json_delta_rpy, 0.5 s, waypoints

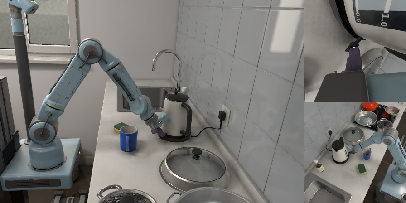R 605 27 48, 59 -1 -80, 80 16 59, 0. Base. Camera 390 -1032 633, 14 92 -36, 99 -12 5

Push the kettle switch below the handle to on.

{"arm": {"position": {"x": -7.2, "y": -7.6, "z": 50.0}, "grip": 0.21}, "base": {"forward": 0.0, "left": 0.1, "turn_left": 0.0}}
